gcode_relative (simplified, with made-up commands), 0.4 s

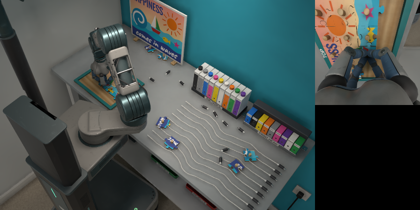R 346 226 36, 0 0 -100, -62 78 0, 6, tips 0 -13 157, 12 0 157, 0 12 157, -14 0 157. Base. Camera -429 -682 1270, 51 37 -77, 60 -80 1

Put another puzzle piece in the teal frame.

G91 G1 X0.2 Y0.4 Z-2.3 A0.0 B0.0 C0.0 S5.8
M100 (thumb) 0.0 -9.2 4.3
M100 (index) 16.7 0.0 8.2
M100 (middle) 0.0 16.7 8.3
M100 (ring) -15.6 0.0 7.3
